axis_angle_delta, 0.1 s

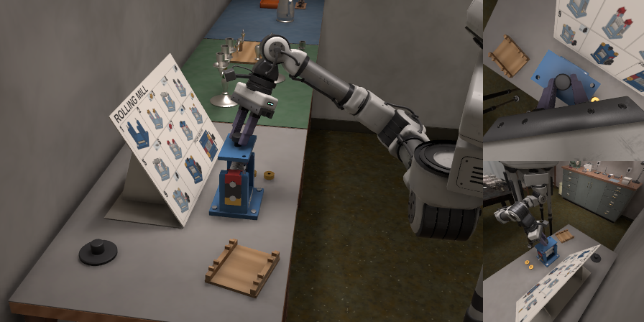R 723 -173 183, 22 39 -89, 86 -51 -1, 28. Base. Camera 227 910 788, 36 -79 -49, -91 -42 1

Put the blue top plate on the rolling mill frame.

position: -0.3 0.7 -0.1; rotation: 0.15 -0.39 0.91 1.6; gripper: 0.0
base: 0.0 0.0 0.0
